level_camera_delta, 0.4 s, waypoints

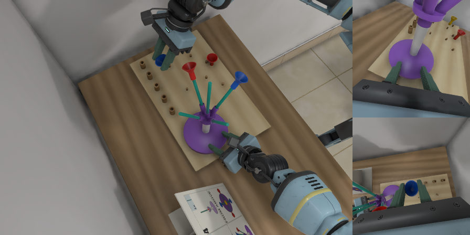R -81 705 463, -41 87 -28, -56 1 83, 31. L 81 924 306, -54 62 57, 72 0 69, 49. Base. Camera 973, -5 92 39, 100 6 0

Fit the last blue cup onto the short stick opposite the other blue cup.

R510453375512507483496 L501516500497500497501 B500500500
